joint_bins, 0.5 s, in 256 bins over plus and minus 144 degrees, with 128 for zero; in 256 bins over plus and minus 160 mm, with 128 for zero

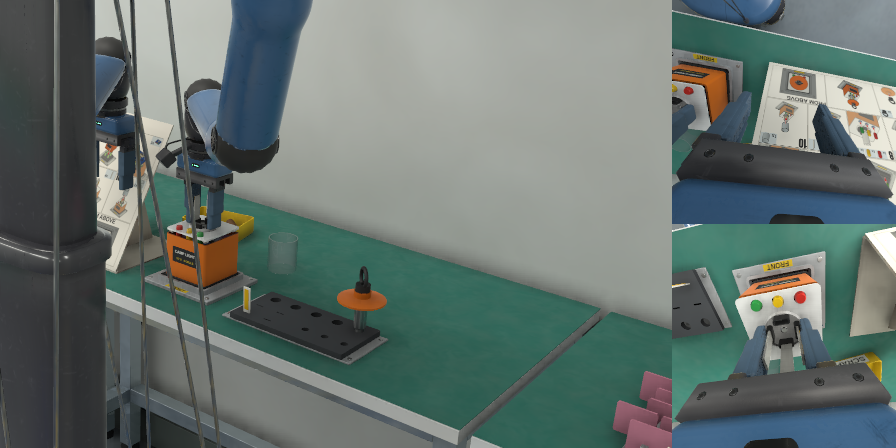R joints -50 20 74 0 -93 51, 391 149 128, 1 0 -100, 2 100 0, 41. L joints 24 -12 121 0 -109 -26, 331 328 180, 0 0 -100, 3 100 0, 79. Torso joints 832. Base. Camera -966 -957 765, 80 49 -34, 54 -84 7

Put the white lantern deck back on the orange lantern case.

128 128 127 128 129 128 162 128 128 128 128 128 128 216 128 128 128 128
